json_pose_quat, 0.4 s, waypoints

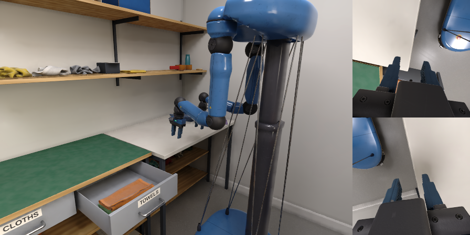R 413 -136 917, 14 0 -99, 99 -1 14, 42. L 416 128 917, 14 0 -99, -99 1 -14, 42. Base. Camera -433 1139 1383, 62 -74 -25, -76 -64 1
{"right": {"position": [0.413, -0.136, 0.917], "rotation": [0.049, 0.709, 0.701, 0.049], "gripper": 0.042}, "left": {"position": [0.416, 0.128, 0.917], "rotation": [0.049, -0.703, 0.708, -0.048], "gripper": 0.042}, "base": [0.000, 0.000, 0.000]}

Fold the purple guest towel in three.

{"right": {"position": [0.413, -0.134, 0.917], "rotation": [0.050, 0.709, 0.701, 0.048]}, "left": {"position": [0.416, 0.129, 0.917], "rotation": [0.049, -0.703, 0.708, -0.049]}, "base": [0.015, -0.022, -0.025]}
